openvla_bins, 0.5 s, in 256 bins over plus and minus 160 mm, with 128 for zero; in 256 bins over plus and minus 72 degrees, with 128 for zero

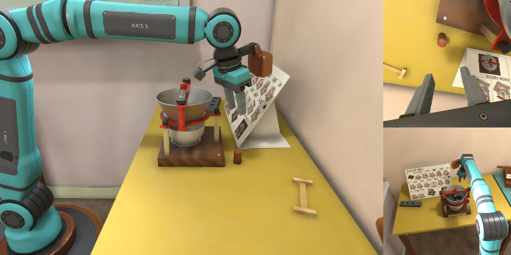R 130 -58 738, 24 83 51, -45 -37 81, 41. Base. Camera 455, -2 -90 -43

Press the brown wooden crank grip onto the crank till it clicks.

132 180 151 127 127 129 94 128 128 128
